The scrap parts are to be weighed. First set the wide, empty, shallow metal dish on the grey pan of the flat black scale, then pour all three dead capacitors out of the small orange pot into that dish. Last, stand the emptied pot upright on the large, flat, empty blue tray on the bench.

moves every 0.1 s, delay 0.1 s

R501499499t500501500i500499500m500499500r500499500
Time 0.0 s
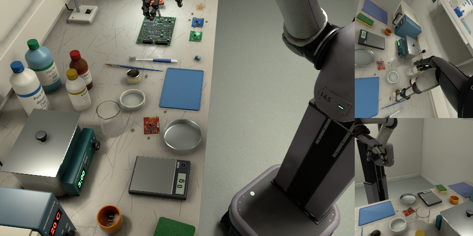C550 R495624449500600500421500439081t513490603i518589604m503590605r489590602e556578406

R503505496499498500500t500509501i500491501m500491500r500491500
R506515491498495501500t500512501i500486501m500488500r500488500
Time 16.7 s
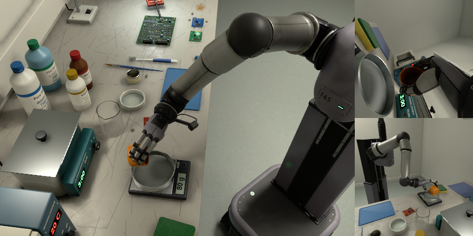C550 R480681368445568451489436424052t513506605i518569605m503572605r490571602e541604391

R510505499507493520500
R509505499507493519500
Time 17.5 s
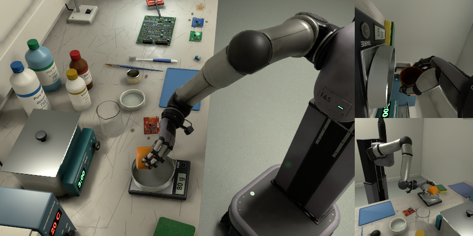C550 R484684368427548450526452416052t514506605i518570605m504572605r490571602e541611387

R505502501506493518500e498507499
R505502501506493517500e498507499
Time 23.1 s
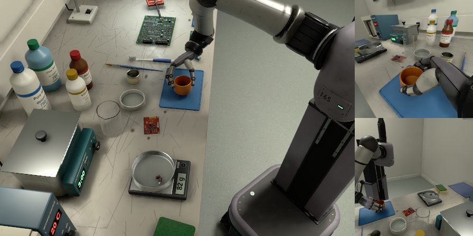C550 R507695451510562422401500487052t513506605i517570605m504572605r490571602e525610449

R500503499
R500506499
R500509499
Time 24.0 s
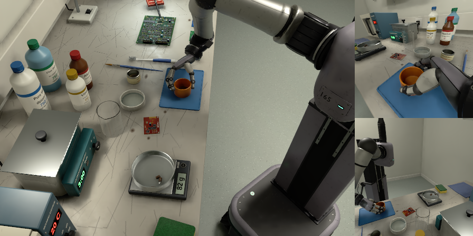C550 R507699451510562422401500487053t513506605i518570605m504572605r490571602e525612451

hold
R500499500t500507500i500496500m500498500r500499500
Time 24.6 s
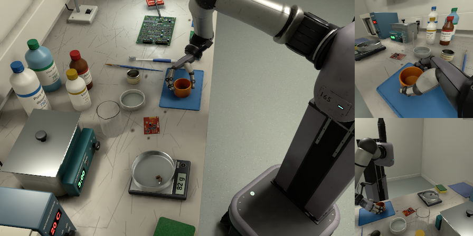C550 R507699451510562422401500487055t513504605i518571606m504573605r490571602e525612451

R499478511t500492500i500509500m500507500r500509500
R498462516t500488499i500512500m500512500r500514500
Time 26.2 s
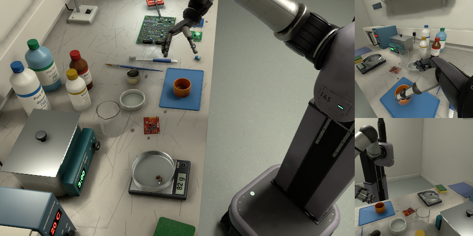C550 R505671462510562422401500487081t513491604i518587605m503587605r490588603e531598447

hold
hold
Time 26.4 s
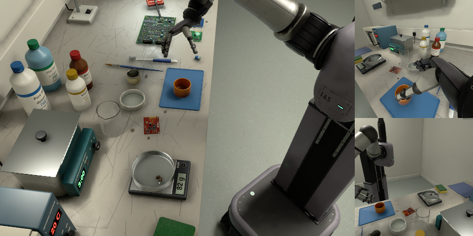C550 R505671462510562422401500487081t513491604i518587605m503587605r490588603e531598447

R501500499
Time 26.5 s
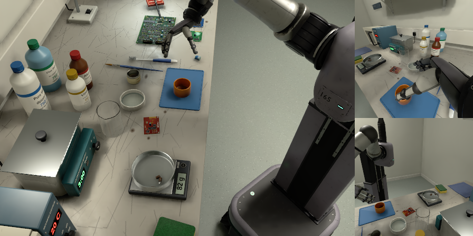C550 R505671462510562422401500487081t513491604i518587605m503587605r490588603e531598447

hold
hold
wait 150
done
